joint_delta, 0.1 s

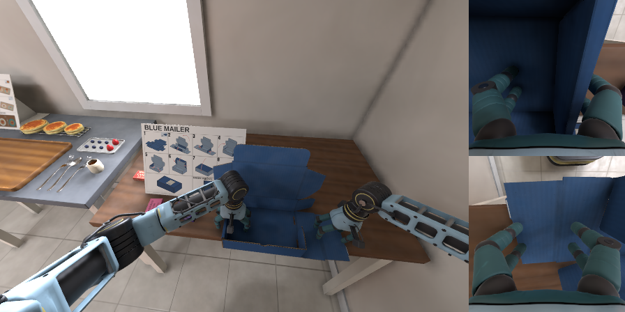R joints 51 68 -74 103 -103 69 126, 429 -306 813, 1 12 -99, 4 99 12, 70, tips 19 -43 131, 19 43 131, -19 43 131, -19 -43 131. L joints 45 14 -65 83 44 -95 -35, 450 34 798, 0 2 -100, 5 100 2, 83, tips 19 50 131, 19 -49 131, -19 -50 131, -19 50 131. Torso joints 713. Base. Head 4 42. Camera 134 5 1420, 74 5 -67, 7 -100 0

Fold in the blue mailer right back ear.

R548420506299554532365499i500500500m500501500r500500500 L502491488485488499504502t500500500i500498500m500502501r500500500
